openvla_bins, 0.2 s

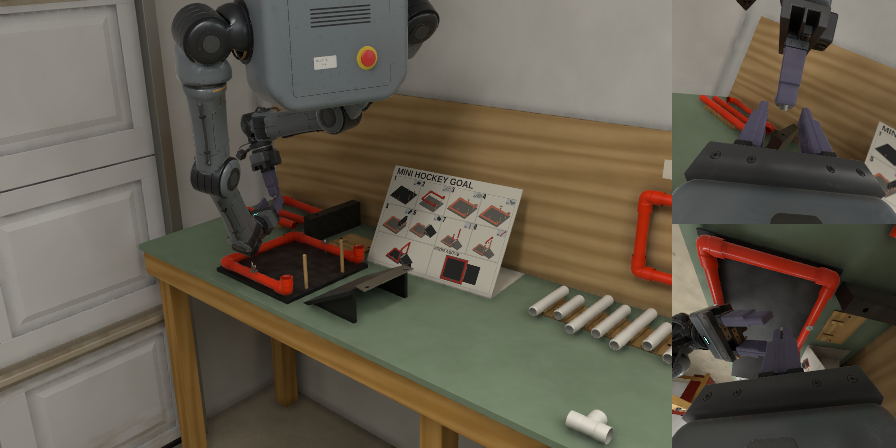R -187 -99 2141, 26 96 12, 40 -22 89, 2. L -191 -67 2121, 26 -56 79, 88 -20 -44, 44. Base. Camera 873, -4 -93 -36

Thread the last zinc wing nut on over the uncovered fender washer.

129 129 129 127 124 128 0 127 131 124 128 128 128 119 128 128 128
